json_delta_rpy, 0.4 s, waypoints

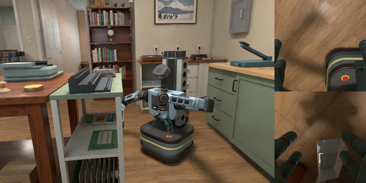R 385 -385 86, 25 -32 -91, 2 94 -33, 67, tips 19 -43 132, 19 40 132, -19 40 132, -19 -40 132. L 438 269 473, 0 0 -100, 0 -100 0, 112, tips 19 66 131, 19 -66 131, -19 -66 131, -19 66 131. Base. Camera 1339 928 1005, -69 -68 -24, -70 72 -2

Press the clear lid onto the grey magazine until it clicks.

{"right": {"position": {"x": 60.0, "y": 10.6, "z": -44.2}, "rotation": {"roll": 0.6, "pitch": -0.4, "yaw": 0.1}, "grip": 0.71, "thumb": {"thumb_x": 0.0, "thumb_y": -4.8, "thumb_z": -0.8}, "index": {"index_x": 0.0, "index_y": 8.5, "index_z": -1.0}, "middle": {"middle_x": 0.0, "middle_y": 7.8, "middle_z": -1.0}, "ring": {"ring_x": 0.0, "ring_y": -8.6, "ring_z": -1.0}}, "left": {"position": {"x": -0.1, "y": 0.0, "z": -0.3}, "rotation": {"roll": 0.0, "pitch": 0.1, "yaw": 0.0}}, "base": {"forward": 0.0, "left": -0.1, "turn_left": 0.0}}
